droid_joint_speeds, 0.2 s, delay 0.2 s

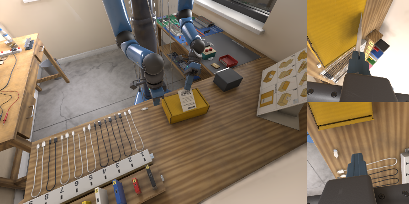R joints -5 13 94 0 -107 -79, 509 -180 161, 0 0 -100, 99 -10 0, 0. L joints -17 -12 102 33 -41 71, 481 8 152, 61 -57 -55, 64 -7 77, 0. Torso joints 792. Base. Camera 898 -320 688, -59 19 -78, 38 92 -6

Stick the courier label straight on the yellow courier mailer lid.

[-0.04, 0.04, -0.08, 0.00, 0.04, 0.04, 1.00, -0.02, -0.05, -0.12, 0.10, 0.15, -0.13, 1.00, 0.000, 0.000, 0.000, 0.00]
